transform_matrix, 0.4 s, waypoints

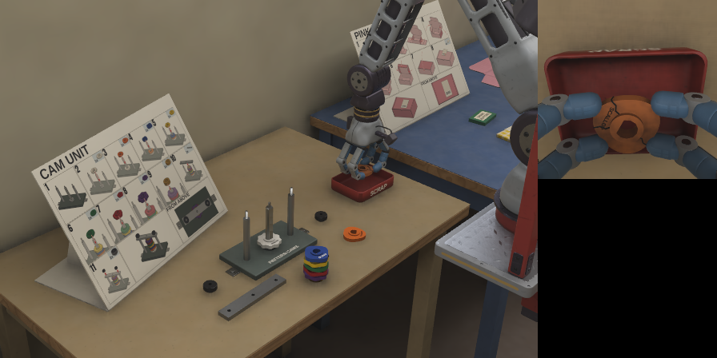R 721 22 820, 0 -1 -100, 4 100 -1, 35, tips 19 -26 130, 18 25 130, -18 22 130, -18 -24 129. Base. Camera -291 1374 1746, 61 -62 -49, -71 -70 1
matrix: -0.999 0.039 -0.002 0.721 0.039 0.999 -0.007 0.022 0.002 -0.007 -1.000 0.820; gripper: 0.035; thumb: 0.019 -0.026 0.130; index: 0.018 0.025 0.130; middle: -0.018 0.022 0.130; ring: -0.018 -0.024 0.129
base: 0.000 0.000 0.000

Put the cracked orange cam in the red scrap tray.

matrix: -0.999 0.038 -0.001 0.720 0.038 0.999 -0.008 0.022 0.001 -0.008 -1.000 0.787; gripper: 0.020; thumb: 0.019 -0.024 0.129; index: 0.018 0.021 0.129; middle: -0.018 0.020 0.129; ring: -0.018 -0.020 0.128
